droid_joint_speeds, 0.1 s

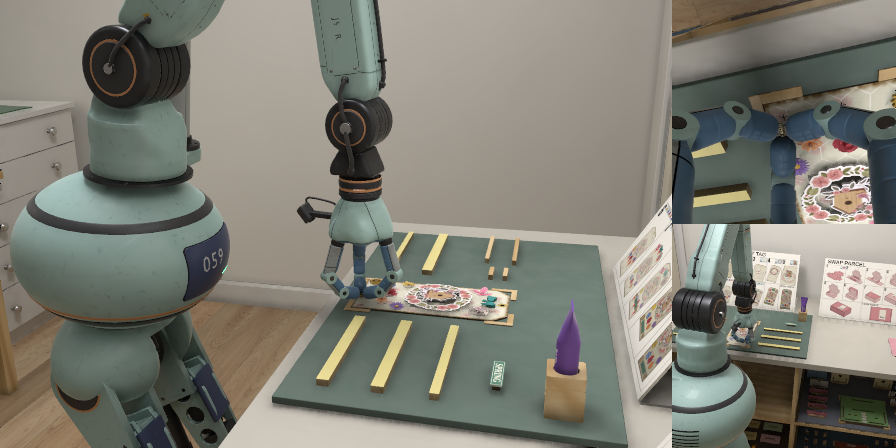R joints 5 34 133 3 7 -56, 335 -33 27, 0 0 -100, 67 74 0, 7, tips 0 -13 133, 10 4 133, -10 5 133. Torso joints 303. Base. Camera 588 -985 446, -28 91 -30, 96 29 -2

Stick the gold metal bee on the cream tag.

[0.01, 0.00, -0.01, 0.02, 0.01, -0.03, 1.00, 0.000, 0.000, 0.000, 0.000, 0.000, 0.000, 0.000, 0.000, 0.000, 0.000, 0.000, 0.000, 0.00]
